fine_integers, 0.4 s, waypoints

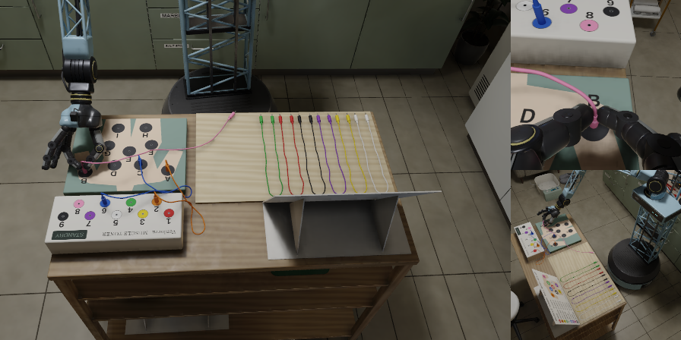R 777 -532 858, 74 -12 -67, -14 -99 2, 1, tips 0 -14 175, 30 95 176, 0 10 177, -30 95 176. Base. Camera 1691 -246 1970, -58 16 -80, 19 98 6
77660,-53188,85833,27932,-1812,12495,118,0,-1429,17480,3034,9475,17593,0,1020,17725,-3034,9494,17611,0,0,0

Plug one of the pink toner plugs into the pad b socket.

77562,-53182,85497,28017,-1843,12370,0,0,-809,17267,3034,9440,17577,0,-150,17269,-3034,9499,17605,0,0,1
